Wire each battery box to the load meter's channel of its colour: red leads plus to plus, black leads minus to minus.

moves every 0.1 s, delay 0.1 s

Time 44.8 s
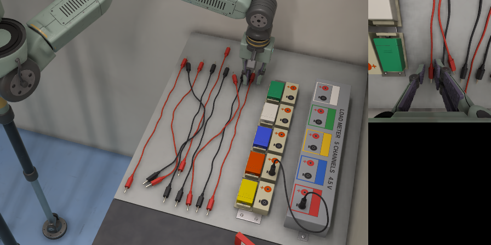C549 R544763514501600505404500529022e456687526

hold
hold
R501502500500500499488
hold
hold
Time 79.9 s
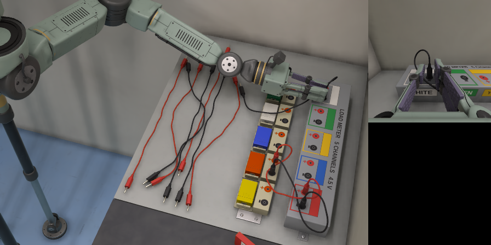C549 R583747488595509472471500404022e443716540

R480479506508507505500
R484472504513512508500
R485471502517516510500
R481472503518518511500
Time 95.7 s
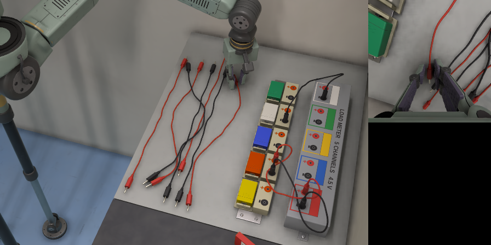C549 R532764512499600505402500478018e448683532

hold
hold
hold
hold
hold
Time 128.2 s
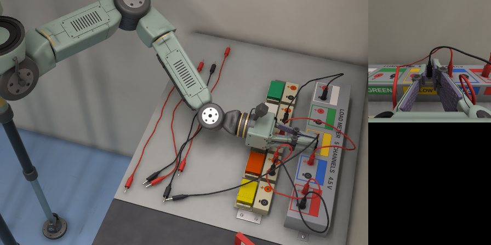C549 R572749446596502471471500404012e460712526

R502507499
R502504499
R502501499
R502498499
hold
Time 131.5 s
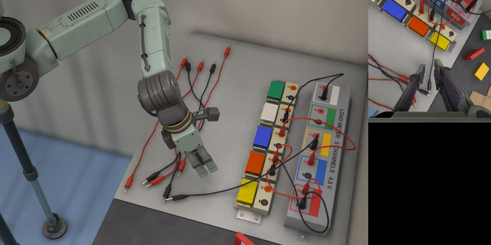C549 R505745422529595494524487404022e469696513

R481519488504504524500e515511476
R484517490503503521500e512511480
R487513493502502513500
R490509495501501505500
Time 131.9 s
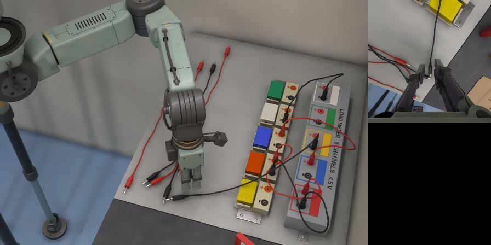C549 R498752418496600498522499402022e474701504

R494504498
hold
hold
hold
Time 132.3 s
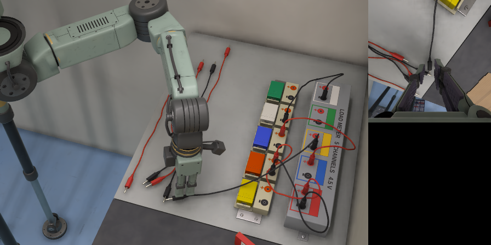C549 R496754417495600499521500402022e475701504

R501511499
R501521499
R500523499
R500517500
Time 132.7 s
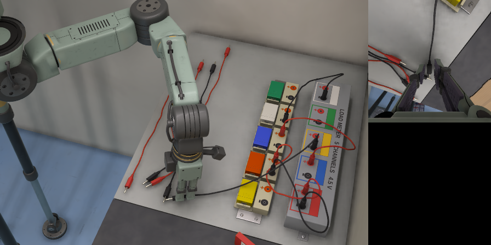C549 R496760416494600499521500402022e475705504

R500512500e500503500
R500508500
R500504500
hold
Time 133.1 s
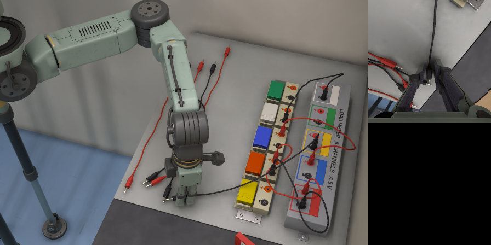C549 R496764416495600499521500402022e475706504

hold
R500502500500500500488
hold
hold
hold
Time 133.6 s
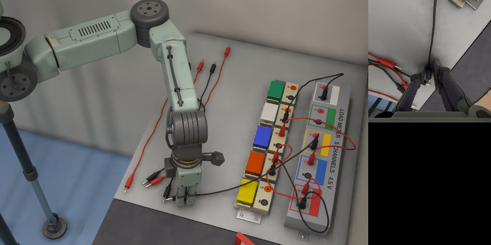C549 R496764416495600498521499402013e475706504

hold
hold
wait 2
R501495501500500498500
R502487501500500494500
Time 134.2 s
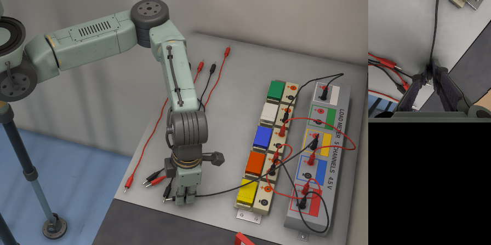C549 R496764416495600498521499402012e475706505

R504479499498501486500
R506475498496501479500
R510473497495501475500e490477515
R514474496495501474500e491479512
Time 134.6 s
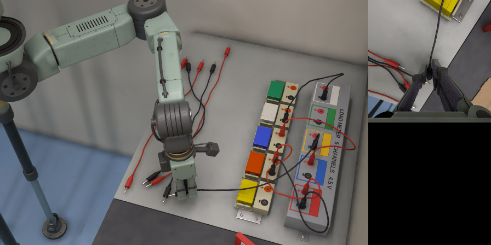C549 R498755416519598495519491402012e472698509

R520476494496500474500
R527476493496498474500
R535475494495495475500
R539478495495494476500
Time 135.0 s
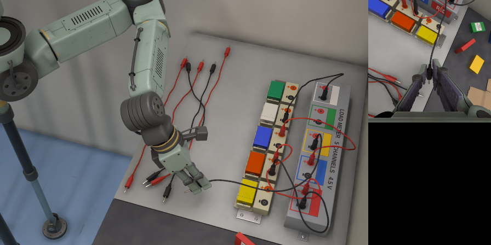C549 R508744414555583490515479403012e470693510

R538483498497496475500
R532489501499500474500
R524496502501505474500e497499504
R518503502504508475500
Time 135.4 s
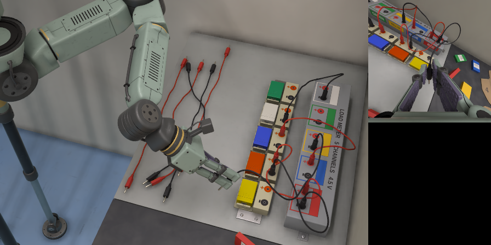C549 R523737413581558490508471405012e470692510

R512507501507510477500
R510510499509511477500
R510510498509511478500
R510510497509511479500
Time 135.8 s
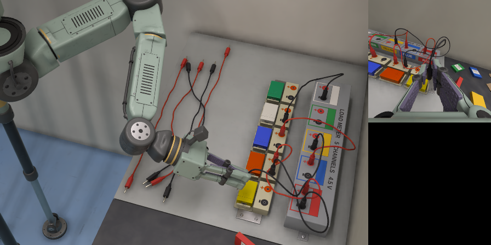C549 R528741413594529481486483403012e470694510

R513510497508509481500
R515510496507507485500
R518509494504504492500
R519507494
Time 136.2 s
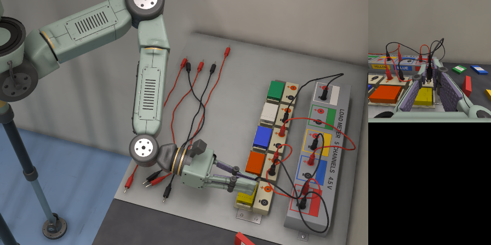C549 R534745412596508472472499404012e472699509

R516506495500500500500
R511507497
R505505498
hold
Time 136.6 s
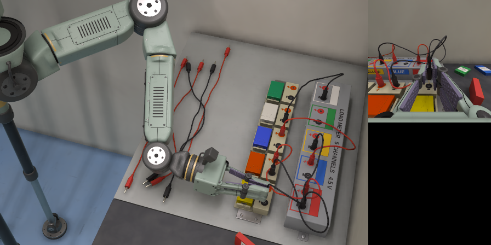C549 R540748410596508471471500404012e473701507

hold
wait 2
R500502500
R501505500
R501506500
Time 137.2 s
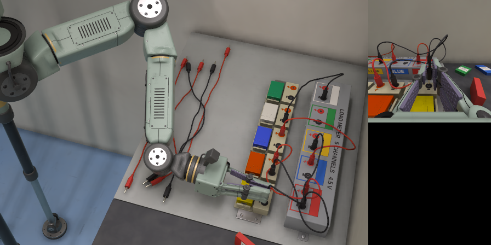C549 R540749410596508471471500404012e473702507

R500506500
R500505500
R500505500
hold
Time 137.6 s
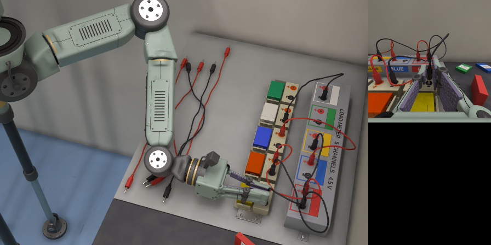C549 R541751410596507471471500404012e474704506

hold
hold
R500507500500500500490e502501497
R500512500
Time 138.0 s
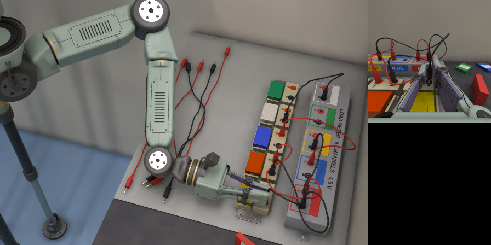C549 R541751410596507471471500404012e474704506

R500514500
R501516500
R501520499
R501520499
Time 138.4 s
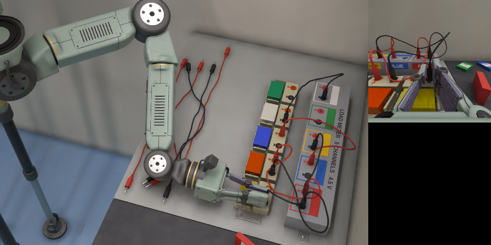C549 R540754410596505472472500404012e474707505

R501521499
hold
R501521499
hold
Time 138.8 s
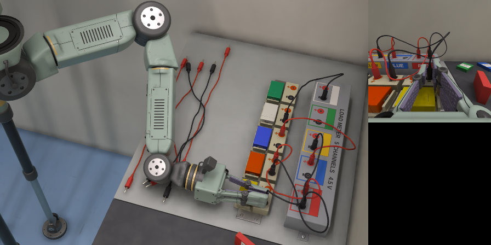C549 R540755410596502472472500404012e475708505

R501519499
R501512499
R501505499
R501501499
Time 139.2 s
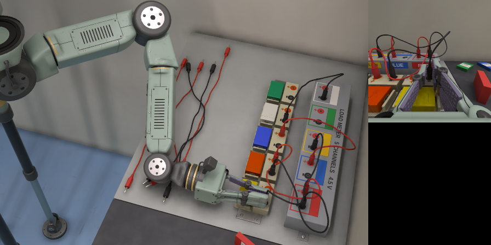C549 R541755410596505472472499404012e474707505

R501498499
R501497499
hold
hold
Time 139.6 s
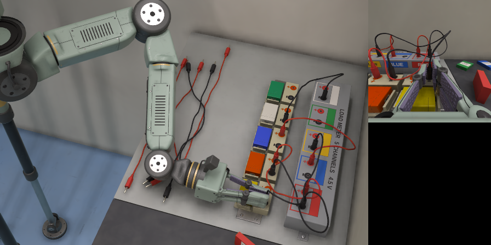C549 R541755410596508472471499404012e474706506

R500497499501500500510
hold
hold
R500501500500500500500
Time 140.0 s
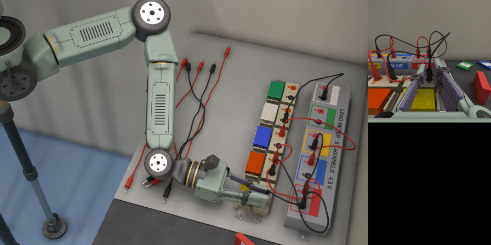C549 R541754410596508472472500404022e474705506

R496501501
R488499504
R481493506500502500500
R478485508501504501500
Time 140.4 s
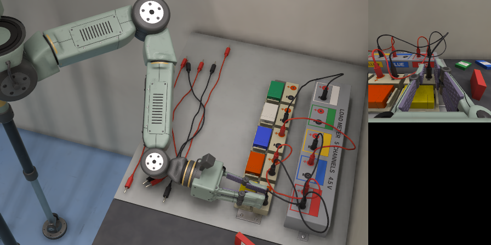C549 R536753411595508471471500404022e473704508

R480475512502509503500e480463527
R484466518503516505500e463444539
R491469530505519507500e445448552
R498480544507519508500e434465557
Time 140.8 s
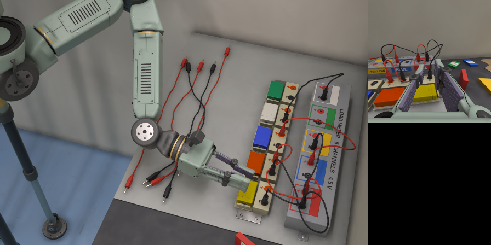C549 R529741419587516453453502412022e458685523

R504491554510517507500
R507496559514514505500
R507500560518512503500
R506500559520510501500
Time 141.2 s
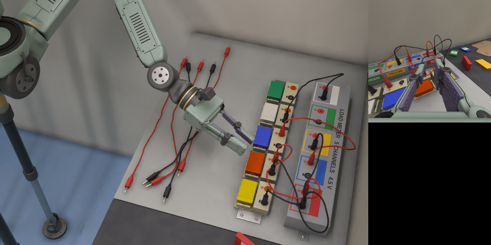C549 R531738442574533441435513425022e434674538

R506500560522509499500
R504500559523510498500
R502500557523511499500
R501501559524512500500
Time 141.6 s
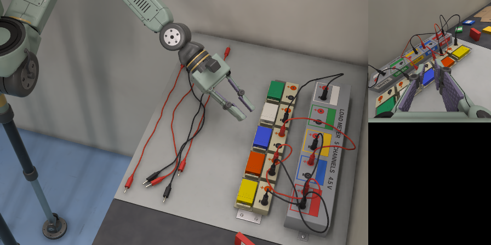C549 R532738468566551445426536444022e420670542

R498501558523514502500e482509510
R496501557522514505500e488519512
R496502559522514508500e495523511
R495503558522514510500e505520507
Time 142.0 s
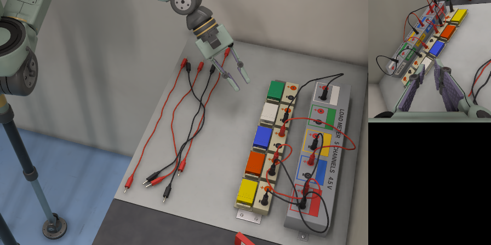C549 R531738493552572453414545474022e414676547

R494506557522513512500e513509500
R494510555522512514500e520505496
R495514552522512515500e526501492
R496519548522511515500
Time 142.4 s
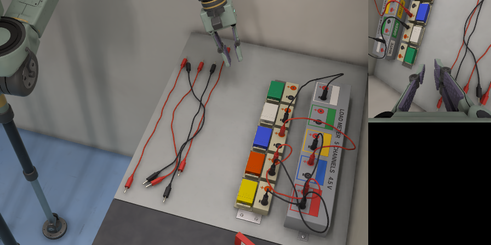C549 R528742517529591471405531503022e421680546

R496521545521509515500e530497487
R497520540519508514500e527506490
R499518534516507512500e524508491
R500516527513505509500
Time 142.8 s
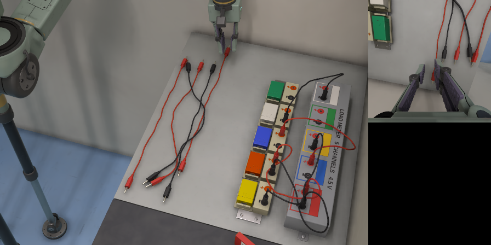C549 R526750535507600495402508520022e431681542

R501512521510504506500
R501509515506502503500
R501506509
R501503504
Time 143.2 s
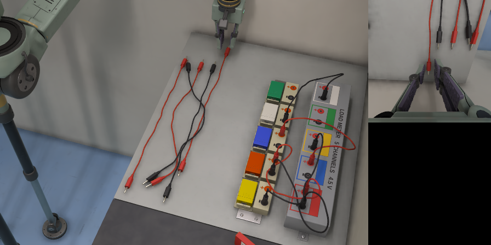C549 R526754543501600504403500524022e435682541

hold
hold
hold
hold
R500510498501503500500
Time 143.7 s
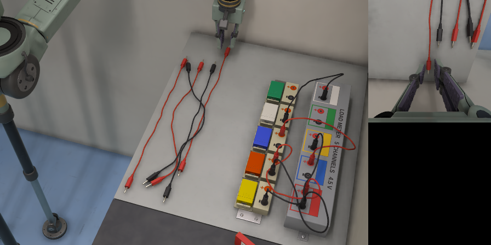C549 R526754543501600504403500524022e435682541

R501520497501504500500
R501522497501503500500
R500517499
R500512500
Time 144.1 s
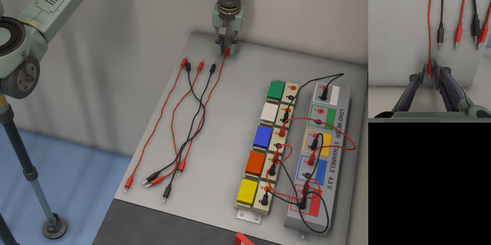C549 R526761542501600506404500528022e436686541

R500509500
hold
hold
R500502500500500500488
